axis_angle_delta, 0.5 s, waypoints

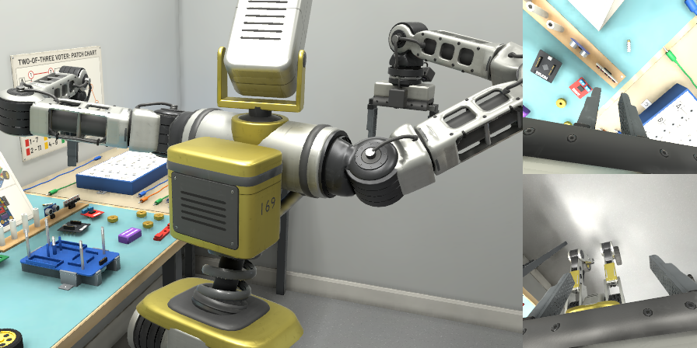R 310 -171 266, 0 -1 -100, 0 -100 1, 110. L 111 618 137, -6 6 -100, 72 70 0, 27. Base. Camera -764 -512 536, 81 51 -30, 54 -84 2

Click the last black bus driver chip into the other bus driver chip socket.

right position: 0.0 0.0 0.0
left position: -3.6 7.4 -6.0; rotation: 0.02 0.00 1.00 18.1
base: 0.0 0.0 0.0
